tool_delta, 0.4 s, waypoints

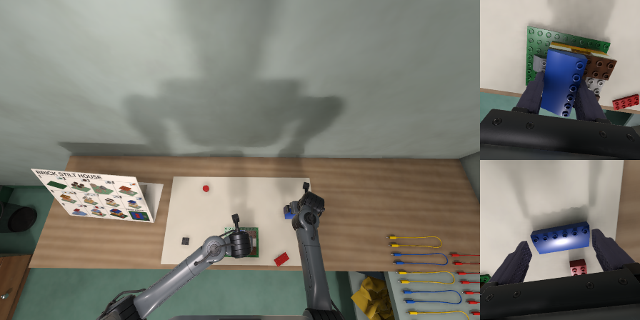R 264 909 111, 0 100 0, 100 0 1, 94. L -2 864 -24, 0 100 0, 100 0 -2, 47. Base. Head 0 68. Camera 1766, 0 93 37, 100 0 0

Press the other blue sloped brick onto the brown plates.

R500500500501501499500 L500500515500500500490 B500500500 E500500
